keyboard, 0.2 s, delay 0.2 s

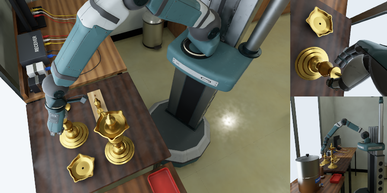R -325 700 344, -18 88 45, -29 39 -87, 40, tips 15 19 124, 21 74 125, 4 75 125. Base. Camera 855, 1 83 56, 100 -1 0

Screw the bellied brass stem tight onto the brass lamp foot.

> d2 r5 w1 i5 q21 l5 x1
